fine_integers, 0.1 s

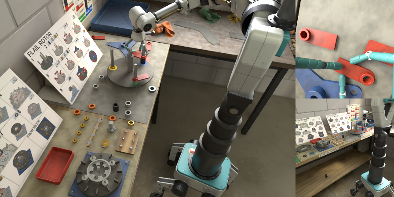R 592 -312 784, 4 -19 -98, -2 98 -19, 26, tips 0 -12 160, 22 7 165, -23 7 166. Base. Camera 112 736 1624, 24 -64 -73, -91 -41 5
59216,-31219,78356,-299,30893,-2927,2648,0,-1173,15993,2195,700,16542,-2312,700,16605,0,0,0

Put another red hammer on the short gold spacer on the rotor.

59188,-31371,78305,-304,30857,-2963,1039,0,-1175,15937,434,254,15759,-479,302,15724,-2,-8,0
